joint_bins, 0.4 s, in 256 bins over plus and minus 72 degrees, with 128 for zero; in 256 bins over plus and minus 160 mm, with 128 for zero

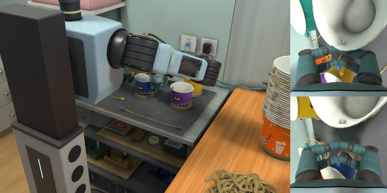R joints 63 33 -88 107 -148 79 76, 513 -88 74, 53 -4 -85, -85 -7 -53, 0, tips 19 -3 109, 19 6 110, -19 6 109, -19 -6 109. L joints 80 31 -106 108 -141 72 -85, 511 78 84, 56 2 -83, -83 -5 -56, 0, tips 19 3 109, 19 -7 110, -19 -7 110, -19 7 110. Torso joints 646. Base. Camera -578 -630 707, 75 44 -50, 51 -86 1

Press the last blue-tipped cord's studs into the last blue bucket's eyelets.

128 129 128 129 128 127 128 35 128 111 134 128 147 136 128 146 136 128 111 135 129 136 131 133 129 125 131 0 128 128 128 128 128 128 128 128 128 128 128 128 128 128 128 128
